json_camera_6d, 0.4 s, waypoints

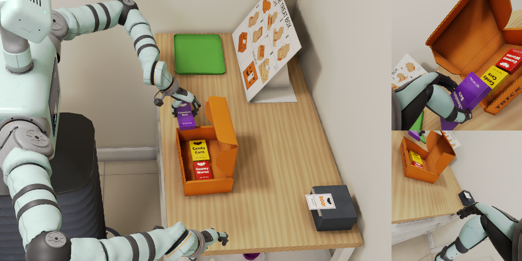R 29 313 1320, 3 66 75, 78 -48 40, 81, tips 12 -10 103, 18 89 104, 4 90 106. L -37 -55 1696, -6 68 73, -98 8 -16, 48, tips 13 -9 105, 17 -70 105, 3 -70 105. Base. Camera 2190, 6 -68 -73
{"right": {"position": [0.029, 0.313, 1.320], "rotation": [-0.622, -0.572, 0.534, 0.782, -0.481, 0.395], "gripper": 0.081, "thumb": [0.012, -0.010, 0.103], "index": [0.018, 0.089, 0.104], "middle": [0.004, 0.090, 0.106]}, "left": {"position": [-0.037, -0.055, 1.696], "rotation": [0.169, 0.730, -0.662, -0.984, 0.083, -0.160], "gripper": 0.048, "thumb": [0.013, -0.009, 0.105], "index": [0.017, -0.070, 0.105], "middle": [0.003, -0.070, 0.105]}, "base": [0.000, 0.000, 0.000]}

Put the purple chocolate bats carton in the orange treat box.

{"right": {"position": [0.029, 0.314, 1.319], "rotation": [-0.622, -0.573, 0.534, 0.782, -0.482, 0.395], "gripper": 0.081, "thumb": [0.012, -0.010, 0.104], "index": [0.018, 0.090, 0.104], "middle": [0.004, 0.090, 0.106]}, "left": {"position": [-0.002, 0.048, 1.623], "rotation": [0.145, 0.727, -0.672, -0.988, 0.064, -0.144], "gripper": 0.033, "thumb": [0.013, -0.017, 0.104], "index": [0.017, -0.065, 0.105], "middle": [0.003, -0.067, 0.105]}, "base": [0.000, 0.000, 0.000]}
